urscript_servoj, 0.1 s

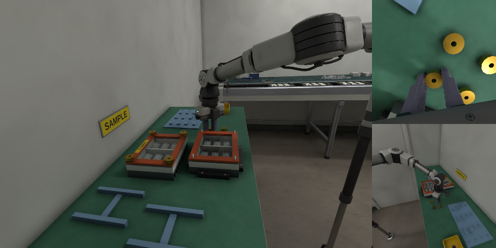R joints -26 91 108 88 -92 -72 -1, 772 -163 12, 1 0 -100, -88 -47 0, 24. Torso joints 684. Base. Camera 868 574 346, 0 -93 -36, -100 2 -6
servoj([-0.4459, 1.5970, 1.8789, 1.5409, -1.6031, -1.2601, -0.0096])
rq_move(199)
set_torso([0.684])
set_base([0.000, 0.000, 0.0000])

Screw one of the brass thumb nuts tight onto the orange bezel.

servoj([-0.4550, 1.6207, 1.8544, 1.5576, -1.6210, -1.2848, -0.1340])
rq_move(255)
set_base([0.000, 0.000, -0.0001])
